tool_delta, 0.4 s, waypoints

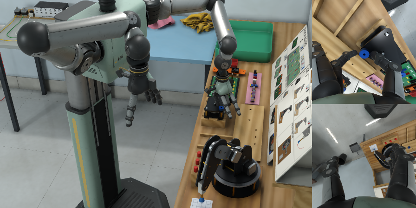R -81 896 1243, 0 100 -1, 54 1 84, 126, tips 0 -75 145, 23 74 147, 0 74 147, -23 74 147. L 254 1257 1750, 1 100 -4, -49 4 87, 33, tips 0 26 145, 23 -101 131, 0 -25 146, -23 -102 129. Camera 1353, -2 57 82, 100 4 0

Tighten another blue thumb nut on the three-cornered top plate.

R500500500i500500500m500500500 L500500500500498445500t500500500i500497497m500500500r500500500
